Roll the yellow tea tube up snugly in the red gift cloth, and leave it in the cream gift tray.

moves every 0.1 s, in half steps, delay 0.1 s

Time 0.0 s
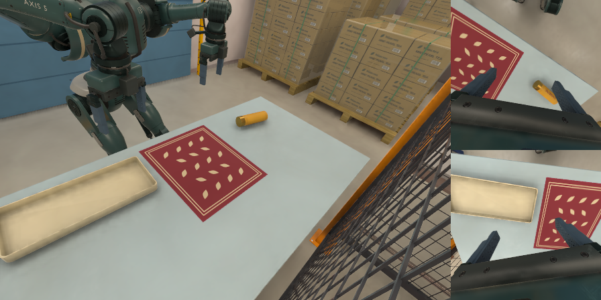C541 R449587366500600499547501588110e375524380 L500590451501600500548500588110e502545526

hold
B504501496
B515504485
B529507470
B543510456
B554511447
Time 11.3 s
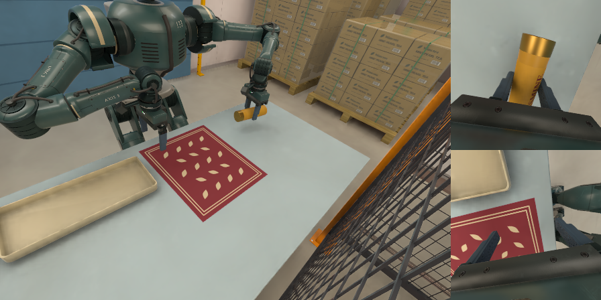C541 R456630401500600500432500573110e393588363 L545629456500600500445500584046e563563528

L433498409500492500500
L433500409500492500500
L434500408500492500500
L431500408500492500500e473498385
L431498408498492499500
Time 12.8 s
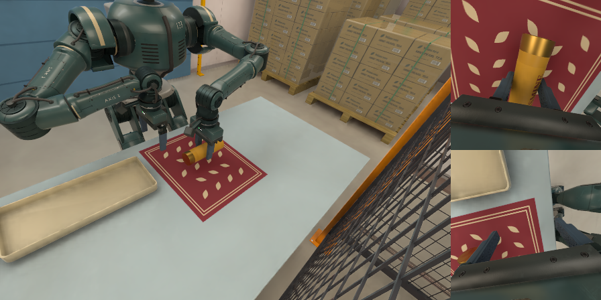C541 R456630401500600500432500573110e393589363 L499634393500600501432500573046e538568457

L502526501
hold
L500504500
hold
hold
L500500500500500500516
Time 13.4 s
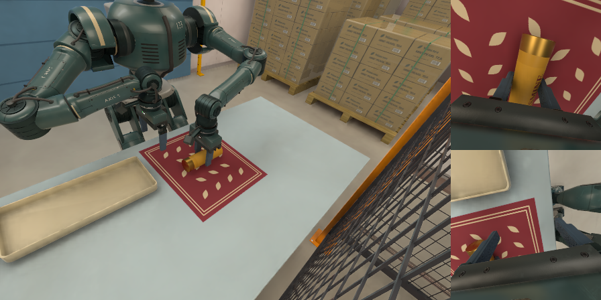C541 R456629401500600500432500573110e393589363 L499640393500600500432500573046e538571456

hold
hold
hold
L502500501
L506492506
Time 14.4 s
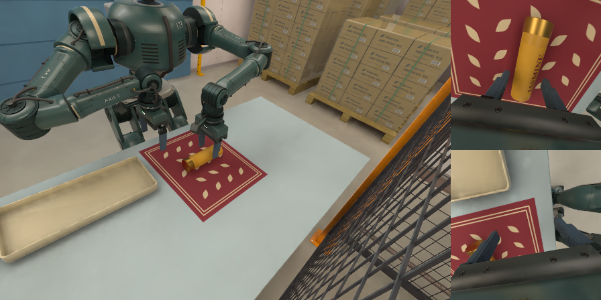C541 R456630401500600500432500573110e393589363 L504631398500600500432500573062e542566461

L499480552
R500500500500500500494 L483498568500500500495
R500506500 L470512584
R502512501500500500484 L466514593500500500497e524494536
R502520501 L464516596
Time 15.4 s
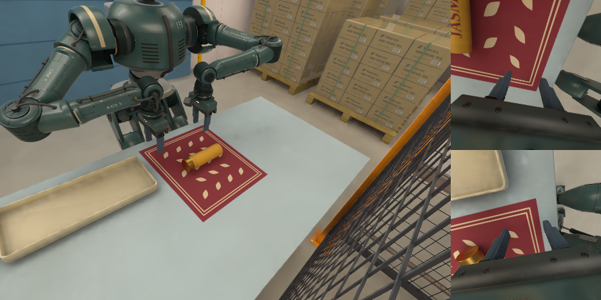C541 R457637401499600500432500573061e392592364 L493634435500600499432501573055e554564477

R504524502 L500542504
R502516501 L500528500
R500508500 L500514500
hold
L500500500
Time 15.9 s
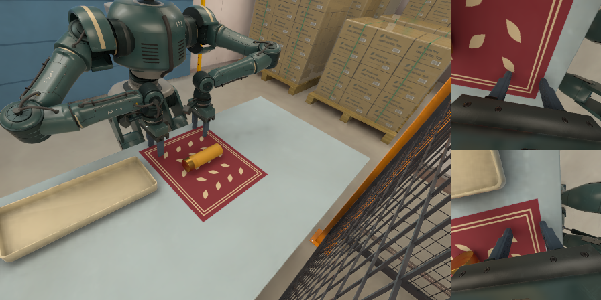C541 R457642402500600500432500573053e391594365 L493642436500600500432500573055e554569477

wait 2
R500502500 L497502501
R499506502 L496504503
R497508501 L496506503
R498506499 L497506501
R500506500 L499508502500500500497
R500506500499500502490 L500508500502500501490
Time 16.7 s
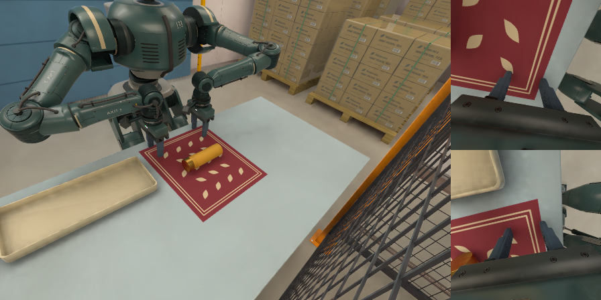C541 R457643402501600500432500573053e391594365 L492642436500600500432501573055e554570476

hold
R501506498502500501490 L503508499500500500490
R502506496502500501492 L503506499
R502506496500500500490 L503506499502500501490
R501506498499500502490 L505506498
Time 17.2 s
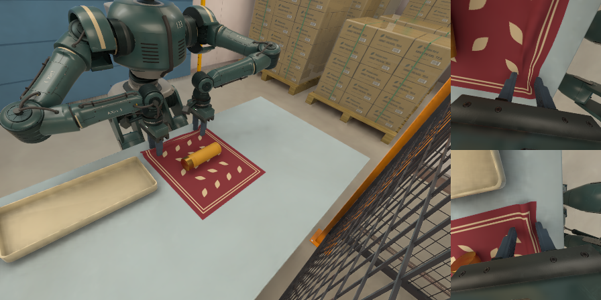C541 R457643401501600500432500573036e391594365 L492642436500600499432501573035e554570476

R501506498502500501490 L505506498502500501490
R502506496502500501490
R501506498500500500490 L503506499500500500491
R501506498499500502493 L503506499
R501506498501500503494 L503506499503498499495
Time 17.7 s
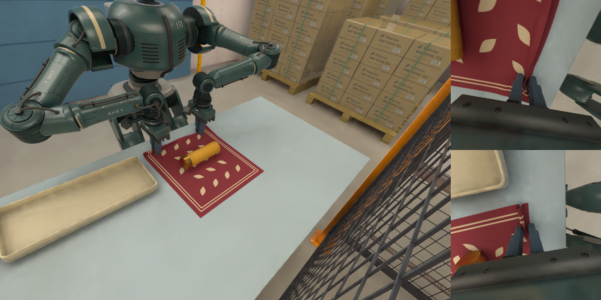C541 R458643401501600500432501573012e392594365 L493642435500600499432501573008e554570477

R501506498502500501495 L504506497
R499506497
L503508499500500500500
hold
L503506499
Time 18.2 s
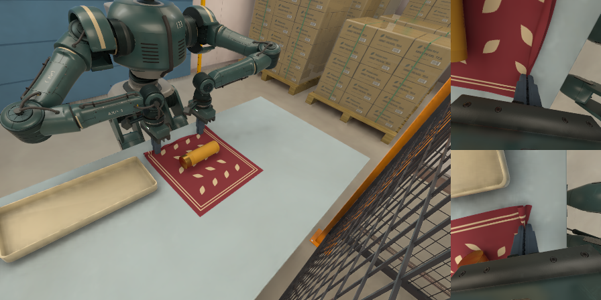C541 R458643401501600500432500573002e392594365 L493642435500600500432500573002e554570477

hold
hold
R502496496 L504496497
R505484491 L508484493
R516468483 L517470482
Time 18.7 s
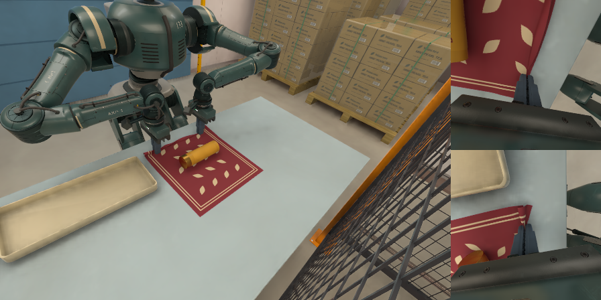C541 R458642400500600500432500573002e392594365 L494642435500600500432500573002e554569477

R525460475 L527460471
R538454459 L538454459
R548452449 L548452449
R555458444 L556458442
R557468440 L558468438
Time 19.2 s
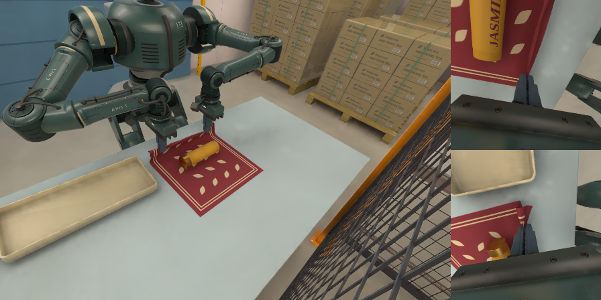C541 R466632392500600500432500573002e398590363 L502632426500600500431500573002e555564478

R559478437 L559480437
R559488437 L558490438
R556500442 L556500442e491498484
R551508448 L549508447e488500480
R538520459 L538520459
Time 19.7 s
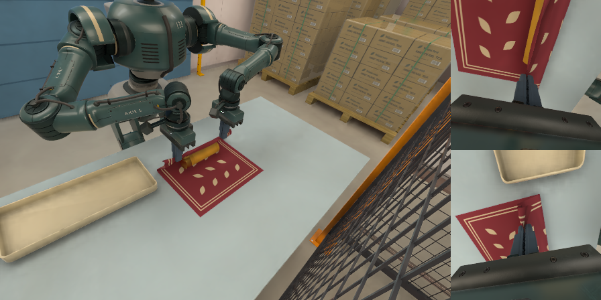C541 R481627376499600501432499573002e409586362 L517627410500600501431500573002e553562475

R524534472 L525532475
R511542488 L513542489
R505546496 L502546496
R500540500 L500540500
R499532502e494506503 L499532502
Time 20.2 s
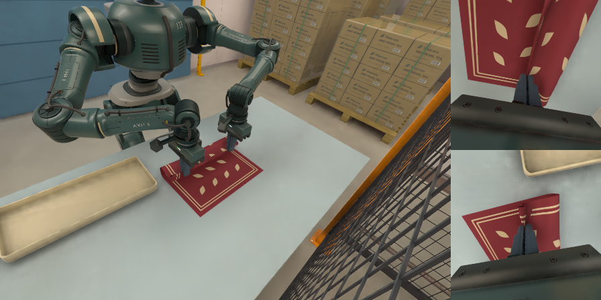C541 R487636370500600500432500573002e413589363 L523635404500600500432500573002e551566472

R499516502 L499516502
R500506500500500500514 L498506499499500502514
hold
R500500500
hold
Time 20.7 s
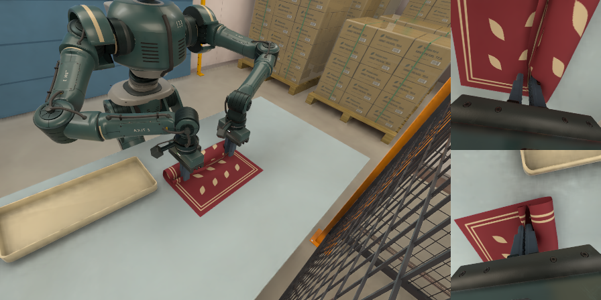C541 R487640370500600500432500573002e412590364 L522640404500600500432500573016e551568472

hold
hold
R500498500 L502498501
R500486500 L502488501
R500470500 L500472500
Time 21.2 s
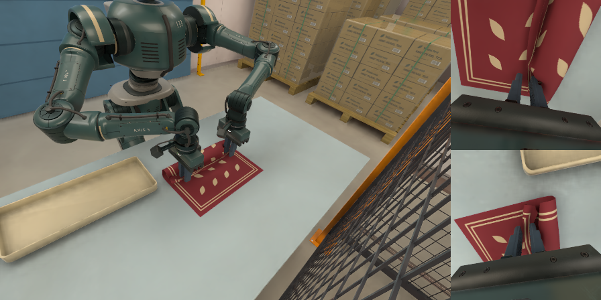C541 R487640370500600500432500573016e412590364 L522639404500600500431500573016e551568472

R499450502 L499448502
R499440506 L501432507
R504450522 L508436527
R508472545500500500508 L515452549500500500510
R515490574 L524470577
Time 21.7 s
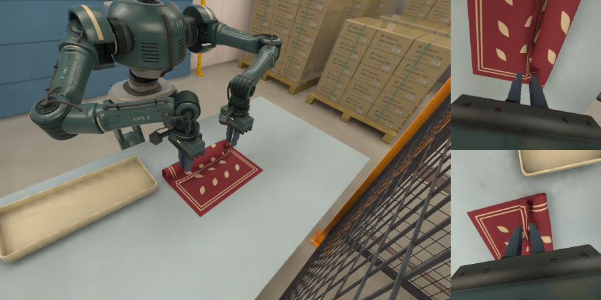C541 R487628372500600500432500573016e413586363 L523626406500600500431500573016e553562475

R517498595500500500512e538490505 L530480596500500500517
R517502603e546486507 L533486607
R516500593 L535484608502500501508
R512500570 L535484608
R508502545e526496507 L535486608502500501509
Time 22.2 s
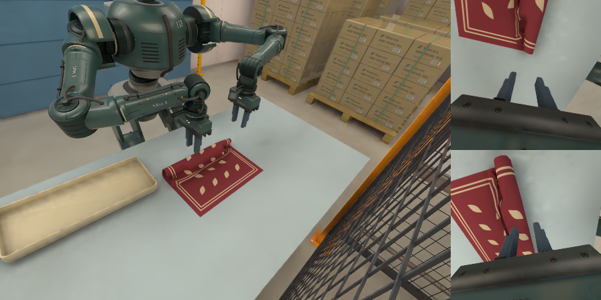C541 R491627394500600500432500573030e423585365 L531620430500600499431501573042e562558499

R503502520e512490502 L535486608
R501500507 L533484607500500500509
L530486600
R500500500 L527488589
L521492566
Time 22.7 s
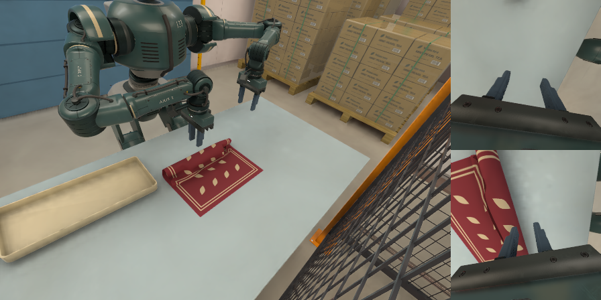C541 R492627400500600500432500573030e426584365 L540616458500600499431501573060e562559531

L514494542
L507498517
hold
L500500500
hold
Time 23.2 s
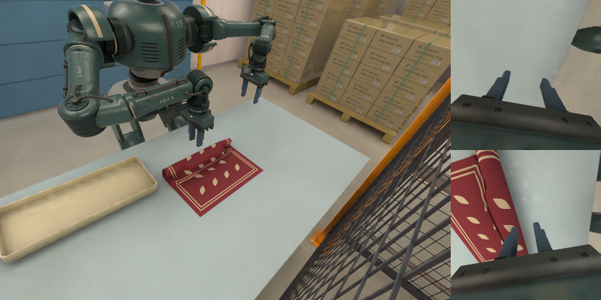C541 R492627400500600500432500573030e426584365 L543615468500600499431500573060e559560542

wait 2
R500506500
R499514502
R499522502
R503524499
R515512485
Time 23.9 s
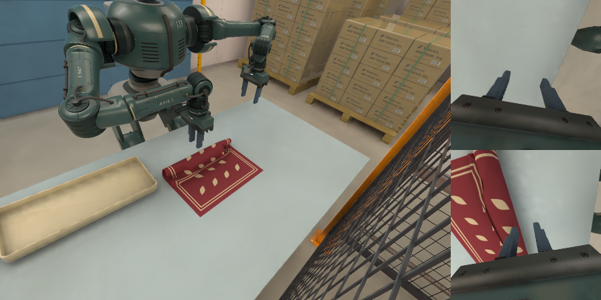C541 R492630401500600500432500573030e426585366 L543615468500600500431500573060e559560542

R529498472
R536494463
R537500461
R537504461
R537502461
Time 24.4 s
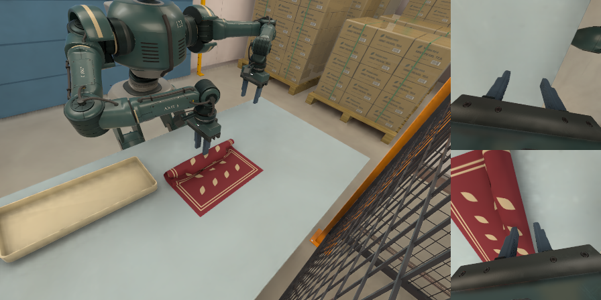C541 R499631394500600500432500573030e429585367 L543615468500600500431500573060e559560542

R536502463
R535502464
R536500463
R540498460
R543500455
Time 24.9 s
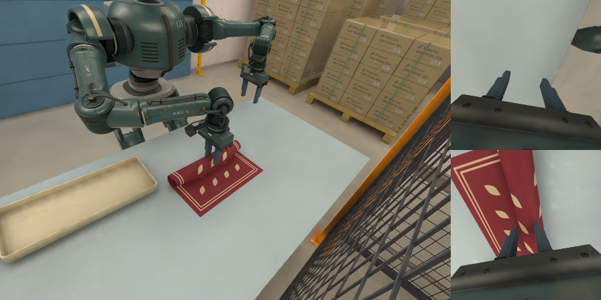C541 R508631384500600500432500573030e435583369 L543615468500600500431500573060e559560542

R544502456
R543504455
R541502458
R527488471
R509474491500500500496
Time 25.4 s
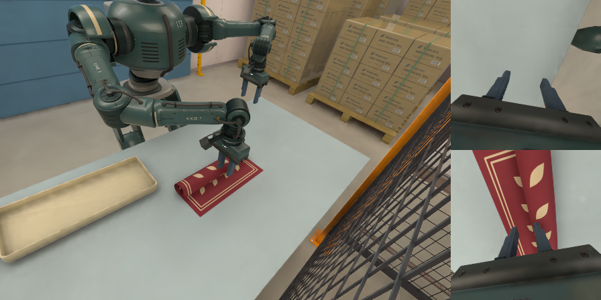C541 R519631372499600500432500573030e444580373 L543615468500600500431500573060e559560542

R485476515
R467486532e468498478
R449494552
R439496562
R448498554500500500500
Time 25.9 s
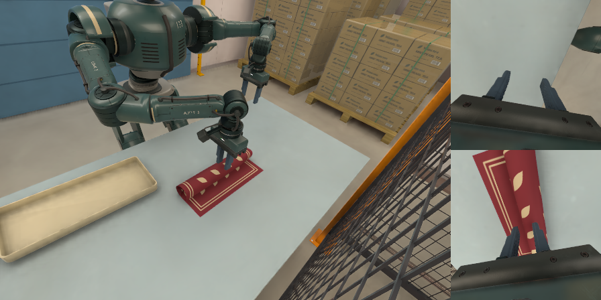C541 R515627377500600500432500573026e440579370 L543615468500600500431500573060e559560542

R465502536
R483502518
hold
R499500502
hold
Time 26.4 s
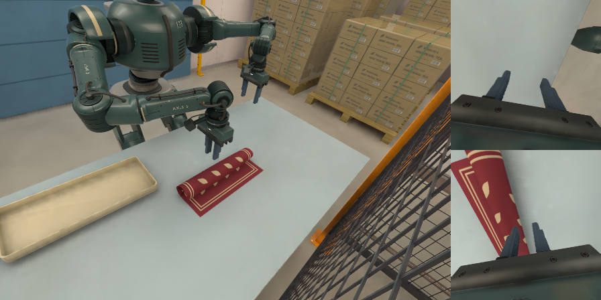C541 R507627385500600500432500573026e434581368 L543615468500600500431500573060e559560542

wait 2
R500508500
R500514500
R500520500
R501522498
R512514486
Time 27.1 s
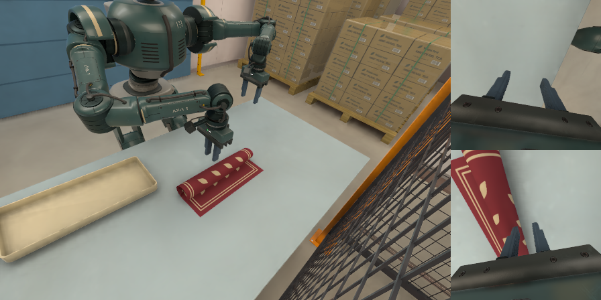C541 R507629385500600500432500573026e434583368 L543615468500600500431500573060e559560542

R526502473
R534498466
R534500466
R532502465
R532502465
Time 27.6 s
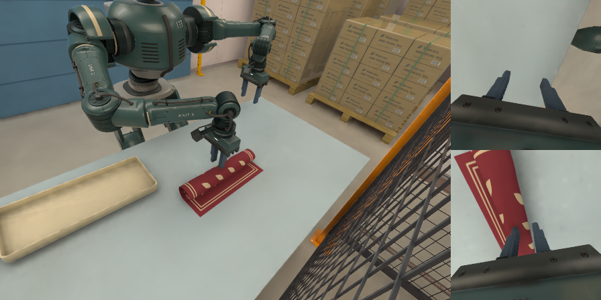C541 R513631379500600500432500573026e438582370 L543615468500600500431500573060e559560542

R532504465
R531502467
R534498466497500496500
R536494463494500494500
R538496459494500494500
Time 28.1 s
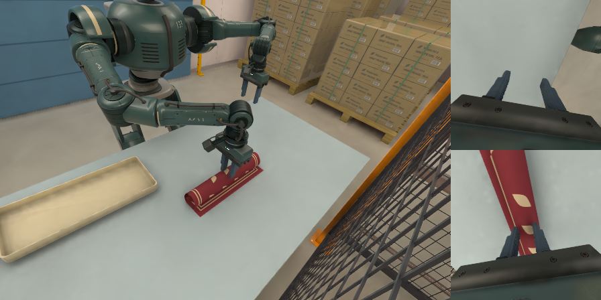C541 R521631370500600500432500573026e446580374 L543615468500600500431500573060e559560542

R540500460494500494500
R541502458495500493500
R536502463495500493500
R525488475496500495500
R509474491496500498515
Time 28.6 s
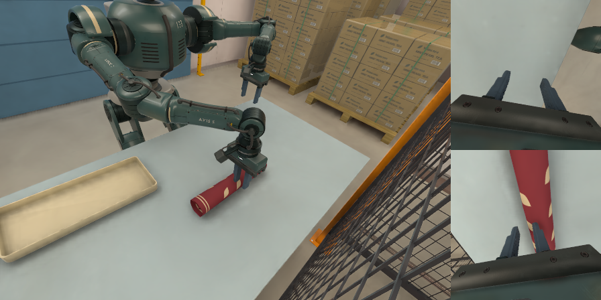C541 R531631360505600495432507573026e455576381 L543615468500600500431500573060e559560542

R494476506501500503500
R484490517504500505528
R480498521506500506500e483498484
R477498522506500506522
R480496521506500506500
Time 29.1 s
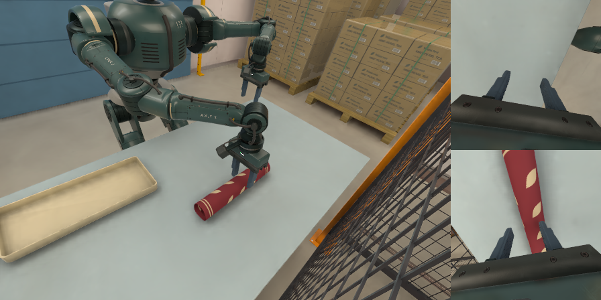C541 R529627361503600496431505573055e454574380 L543615468500600500431500573060e559560542

R483496518506500506500
R490498510
R495500504
hold
hold
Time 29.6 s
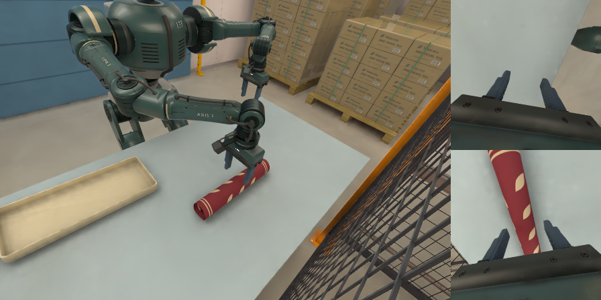C541 R526626365500600500431500573068e452575378 L543615468500600500431500573060e559560542

hold
hold
hold
R503510499500500500497
R506522497
R506536497500498500500
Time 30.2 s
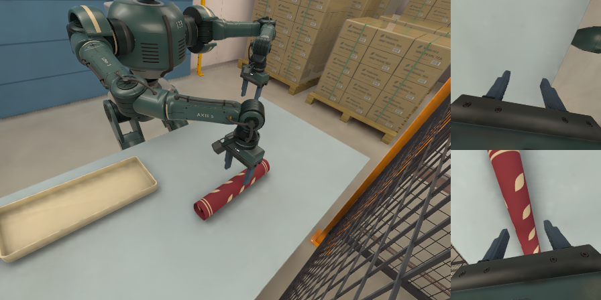C541 R526627365500600500431500573065e452575378 L543615468500600500431500573060e559560542

R505542498
R503544499
R503540499
R501534498
R502526501
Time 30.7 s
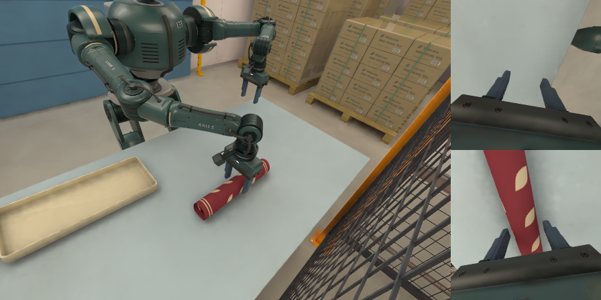C541 R527637364500600500431500572065e454579380 L543615468500600500431500573060e559560542

R500516500
hold
hold
R500498500500500500480
hold
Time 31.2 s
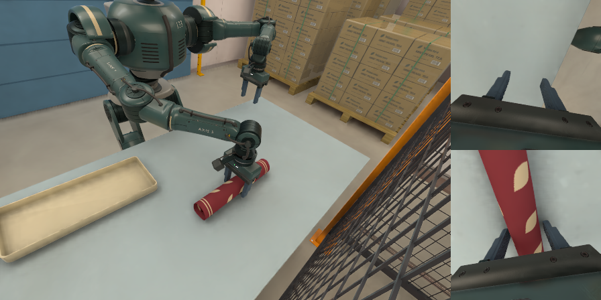C541 R527641364500600500431500572065e454581381 L543615468500600500431500573060e559560542

hold
R500500500
hold
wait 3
R498488499
R494470499
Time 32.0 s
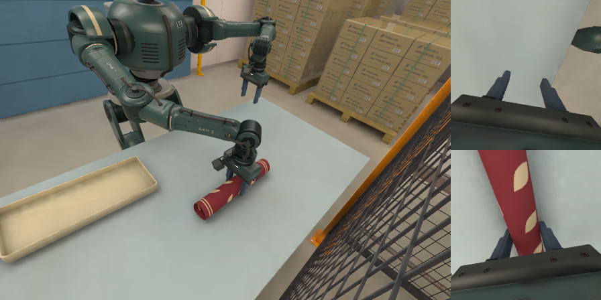C541 R527641364500600500431500572050e454581381 L543615468500600500431500573060e559560542

R488444496
R478428495
R457430488500502500500
R434444483e435482449
R413468476e410492444
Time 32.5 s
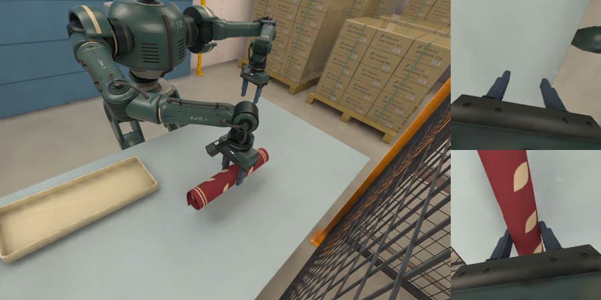C541 R520626362500600500431500573050e448577375 L543615468500600500431500573060e559560542

R399488473
R391500471502502501500
R389500470
R389502470500502500500
R389502470499502502500
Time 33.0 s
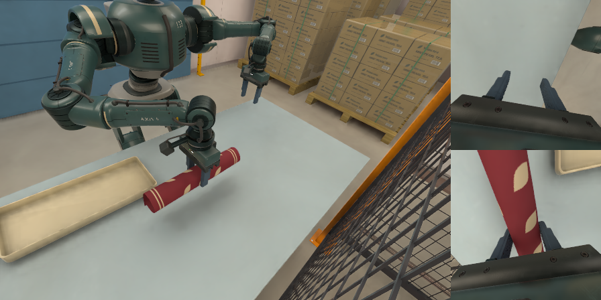C541 R494623355501600500432500574050e422577362 L543615468500600500431500573060e559560542

R389502470501502503500
R389500470502502501500e395490496
R389500470
R389500470500502500500
R389502470
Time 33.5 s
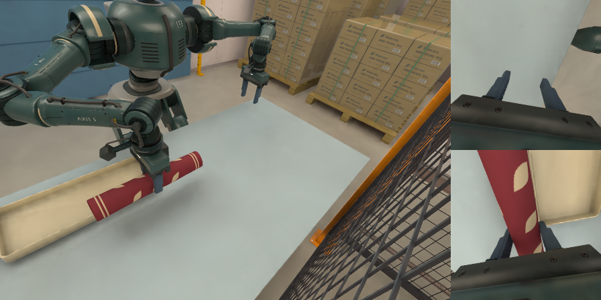C541 R465623347501600500433500575050e394577360 L543615468500600500431500573060e559560542

R389502470499502502500
R393500472500504500500
R397500472
R410504474
R427508479
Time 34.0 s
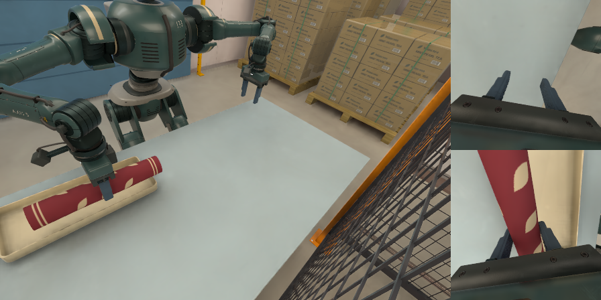C541 R436624339501600500435500576050e368573367 L543615468500600500431500573060e559560542

R450514487
R468516492
R484510496
hold
hold
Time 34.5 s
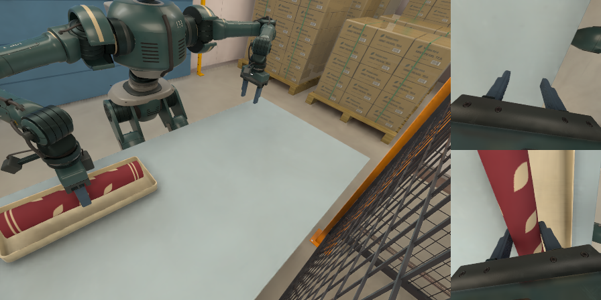C541 R426627337500600500435500576050e360571372 L543615468500600500431500573060e559560542

R502500501
hold
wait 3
R501512498
R501526498
R496540507
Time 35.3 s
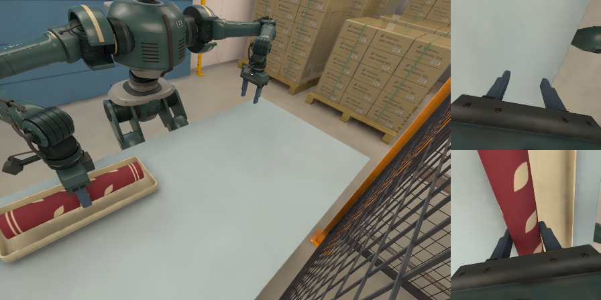C541 R427629337500600500435500576050e360571372 L543615468500600500431500573060e559560542

R487546516
R480542524
R478532524
R481520522
R487512516
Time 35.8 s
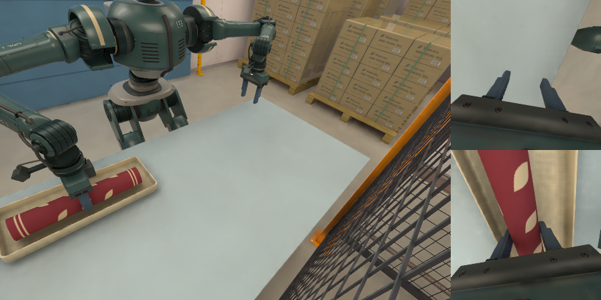C541 R423639341500600500435500576050e357571374 L543615468500600500431500573060e559560542

R493506508
hold
R499502502
hold
R499502502500500500519
R500502500
hold
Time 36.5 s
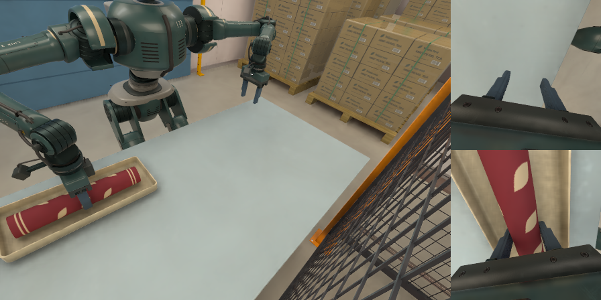C541 R421640343500600500435501576051e355570375 L543615468500600500431500573060e559560542

hold
R500498500
R500490500
R500478500
R500456500
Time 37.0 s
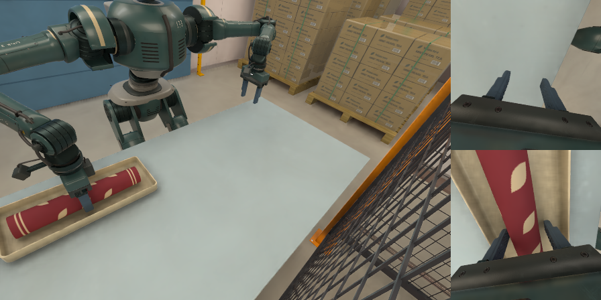C541 R421639343500600500435500576069e355570375 L543615468500600500431500573060e559560542

R498438499
R496422503
R493416508
R490420515
R484432517
